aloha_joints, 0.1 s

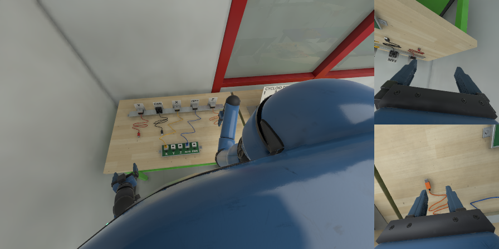R joints 42 8 100 0 -111 -19, 369 -479 106, -4 3 -100, 39 92 1, 46. L joints -8 -41 128 -13 -34 15, 370 200 143, 82 0 -57, 0 100 0, 94. Torso joints 807. Base. Camera 89 -33 867, 45 -25 -86, -48 -88 0
[-0.148, -0.708, 2.239, -0.220, -0.590, 0.270, 1.00, 0.736, 0.141, 1.742, -0.004, -1.929, -0.340, 0.49, 0.807, 0.000, 0.000, 0.000]

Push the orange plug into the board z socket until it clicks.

[-0.147, -0.708, 2.239, -0.219, -0.589, 0.268, 1.00, 0.747, 0.284, 1.450, -0.074, -1.934, -0.368, 0.49, 0.807, 0.000, 0.000, 0.000]
